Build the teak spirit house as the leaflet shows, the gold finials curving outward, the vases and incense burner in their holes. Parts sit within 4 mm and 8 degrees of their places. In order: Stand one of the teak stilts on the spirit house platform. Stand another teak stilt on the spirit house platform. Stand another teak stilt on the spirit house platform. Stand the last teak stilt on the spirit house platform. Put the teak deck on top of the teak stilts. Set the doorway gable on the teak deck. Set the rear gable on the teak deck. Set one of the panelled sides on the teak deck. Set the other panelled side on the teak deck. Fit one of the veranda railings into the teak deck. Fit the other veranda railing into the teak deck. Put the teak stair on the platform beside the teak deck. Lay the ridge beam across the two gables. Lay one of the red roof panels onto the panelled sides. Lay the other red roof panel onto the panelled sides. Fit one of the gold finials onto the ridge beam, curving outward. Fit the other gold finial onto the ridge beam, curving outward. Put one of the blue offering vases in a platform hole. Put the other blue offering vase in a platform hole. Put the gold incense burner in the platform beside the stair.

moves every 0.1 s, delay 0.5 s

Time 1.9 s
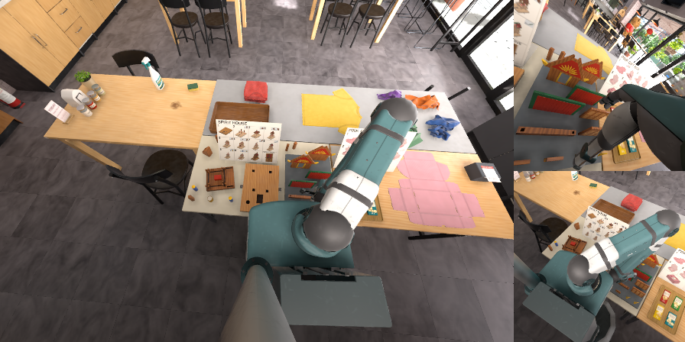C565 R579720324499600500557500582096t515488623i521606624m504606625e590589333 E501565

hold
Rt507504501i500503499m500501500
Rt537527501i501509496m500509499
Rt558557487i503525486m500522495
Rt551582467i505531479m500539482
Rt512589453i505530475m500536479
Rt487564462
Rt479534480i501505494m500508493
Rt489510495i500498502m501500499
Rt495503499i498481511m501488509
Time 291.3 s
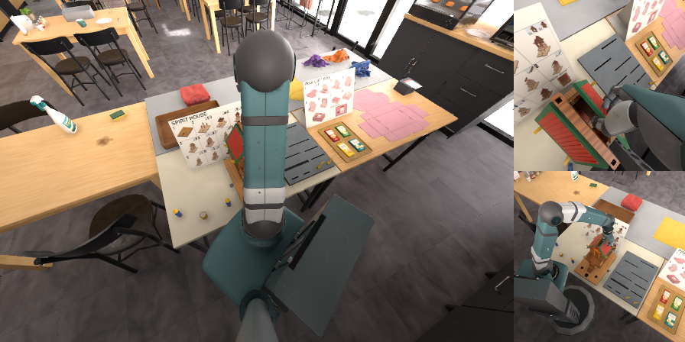C558 R489644395449580467567560543011t518550620i523575596m505577601e502536323 E449558

R499491499
R499495500t499497501
R500497501t499498501
hold
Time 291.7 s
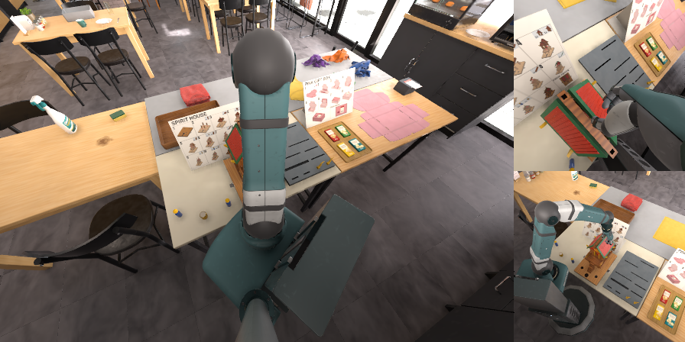C558 R488639395450580467567560543011t518550620i523575596m505577601e502535320 E449558

hold
hold
Rt524509496i500496504m500496505
Rt542522484
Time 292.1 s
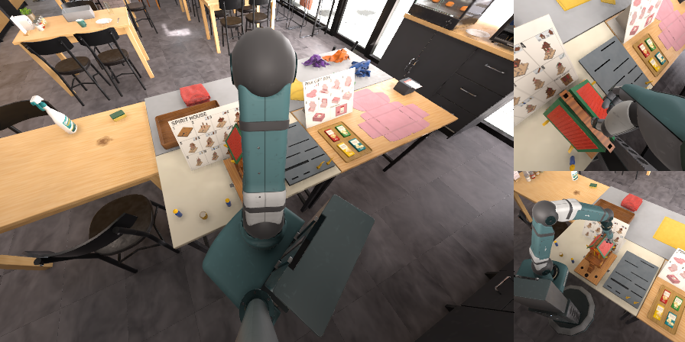C558 R487636395450580467567560543013t517548621i523575596m505577601e501534319 E449558

Rt544535470
Rt524542461m500499501
Rt509530471
Rt501517483
Rt498506495
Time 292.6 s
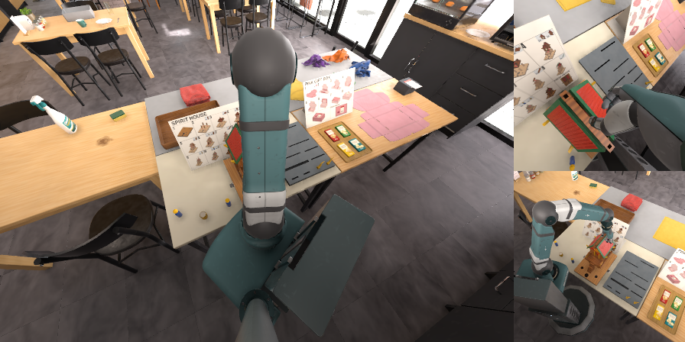C558 R487636395450580467567560543004t539554619i523572599m505574605e501534319 E449558

Rt497490510
Rt499491506
Rt517479508
Rt527470505
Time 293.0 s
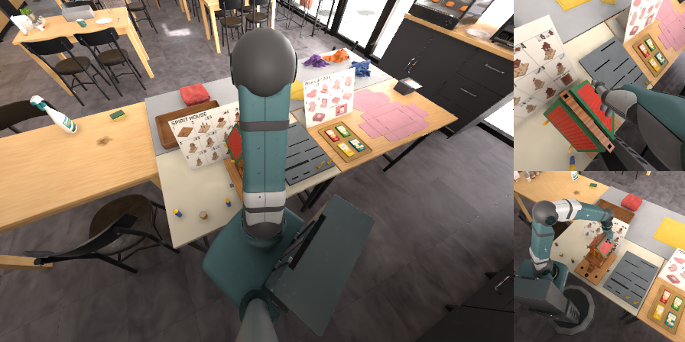C558 R487636395450580467567560543000t566594581i523571599m505573606e501534319 E449558

Rt526467504
Rt513470507
Rt504474508
Rt502475506
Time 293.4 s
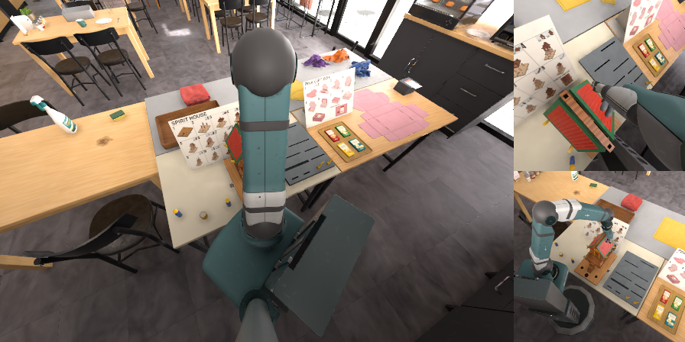C558 R487636395450580467567560543000t568585587i523571599m505573606e501534319 E449558

Rt498471507
Rt495470507
Rt496470503
Rt493471502
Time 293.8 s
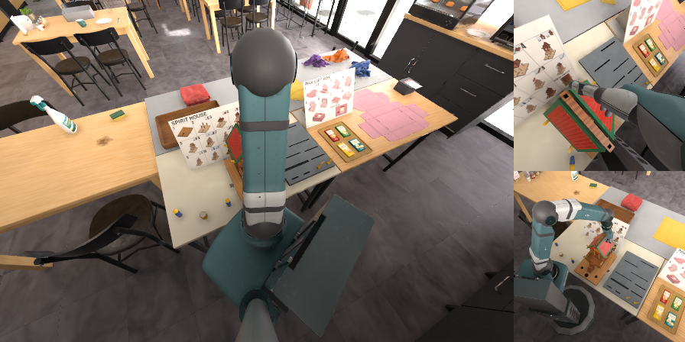C558 R487636395450580467567560543008t592548596i523571599m505573606e501534319 E449558

Rt488475503
R502501500500499500500t485483506
R506504499500498500500t483490507
R514508499500496500500t481495508
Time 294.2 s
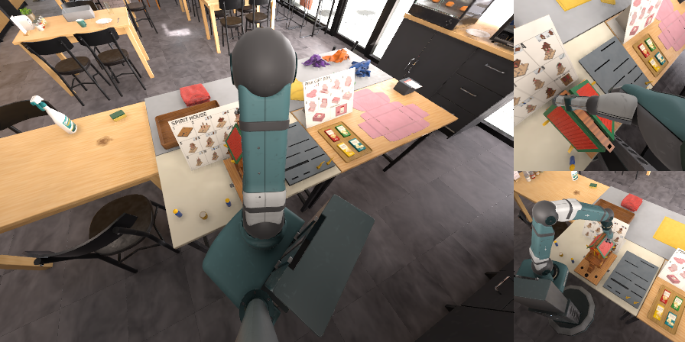C558 R487636395450580467567560543043t588514604i523571599m505573606e501534319 E449558

R524513499501492500500t481497508
R533518498501489500500t480498507
R539523497501487500500t480499506
R543525497501486500500t480500505
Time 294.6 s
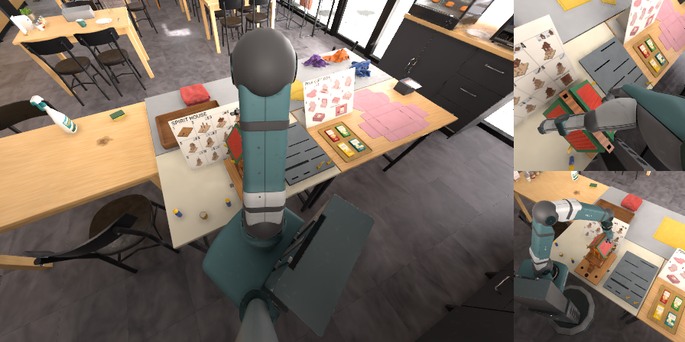C558 R489637394450580466566560544068t573489610i523571599m505573606e502535319 E449558

R544525497501486500500t480500504
R544525496502485499500t480501502
R544525496502485499500t481502501
R544525497501485499500t486501501
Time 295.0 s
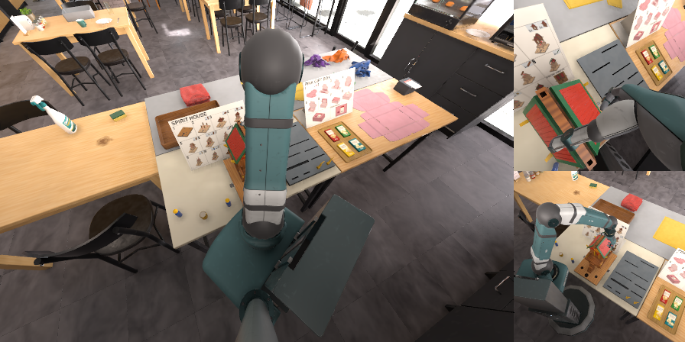C558 R502645394456580460559560554071t548486619i523571599m505573606e506536323 E449558

R545525498501484499500
R545525497502484499500
R544525497502484498500
R544525497501483498500
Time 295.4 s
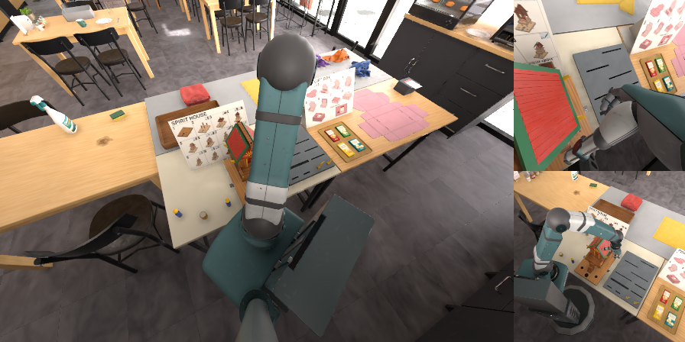C558 R522656392466581452546558567070t523487623i523571599m505573606e514540329 E449558

R544525497501482498500
R544524497501482498500
R544524497501483498500
R543524498501483498500
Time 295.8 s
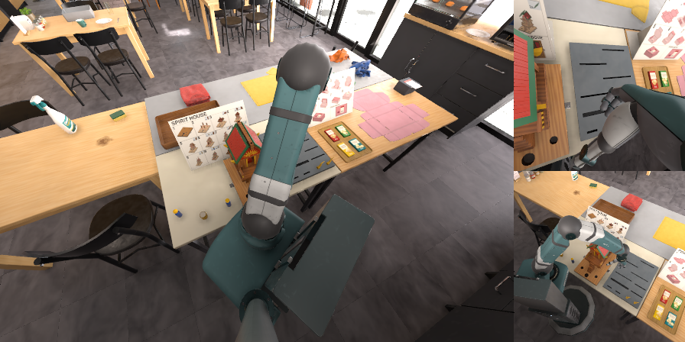C558 R542667391480582447529557577069t515488623i523571599m505573606e524547335 E449558

R543524498501482497500
R542524498501482497500
R542523498500482498500
R538521498500483498500
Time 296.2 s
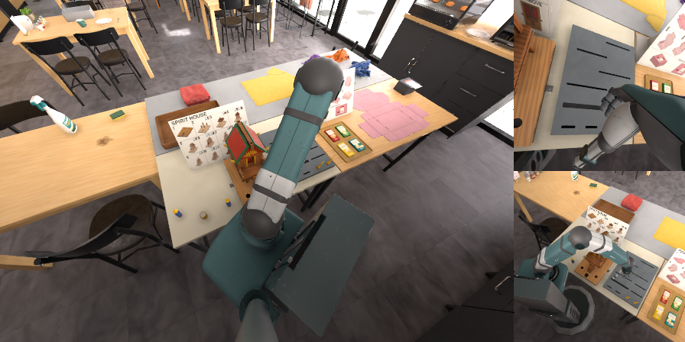C558 R562678390497583444509556583069t515488623i523571599m505573606e534555341 E449558

R532518498500485498500
R524513499501489498500
R516508499501493498500
R509505499500496499500
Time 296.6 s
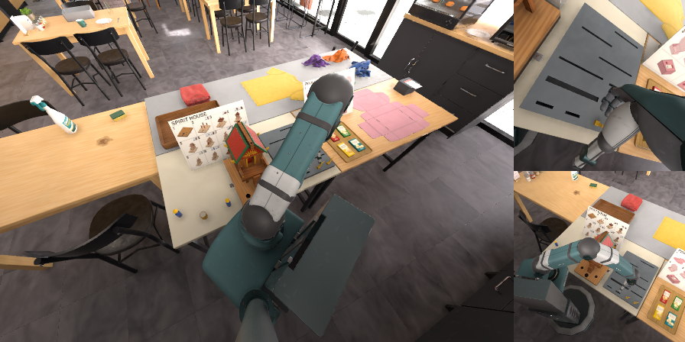C558 R582688390515583446488556582069t515488623i523571599m505573606e545566344 E449558

hold
hold
hold
Rt500519502
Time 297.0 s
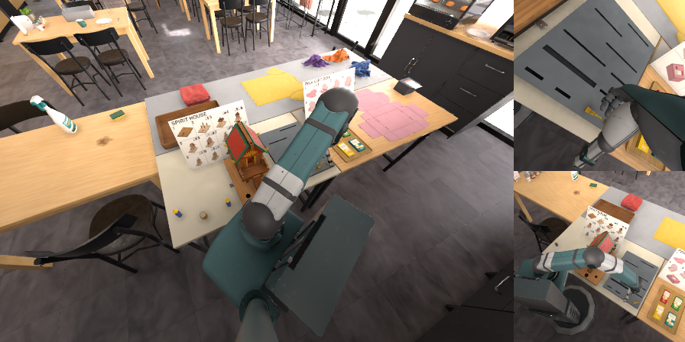C558 R593695389526582450476556579069t515488623i523571599m505573606e551573345 E449558

Rt499529503
Rt499536502
Rt500529499
hold
hold
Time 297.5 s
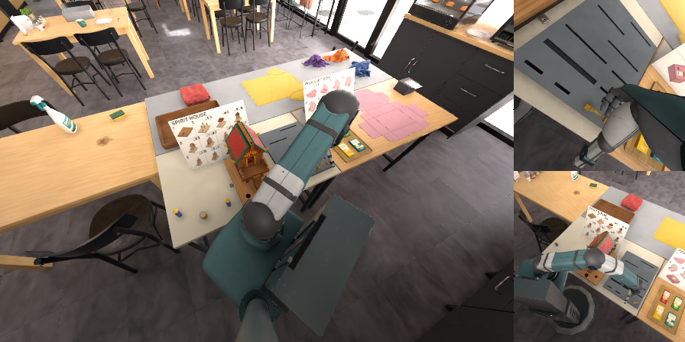C558 R594695389527582450475556579066t515491624i523571599m505573606e551574345 E449558

hold
hold
hold
R500504501
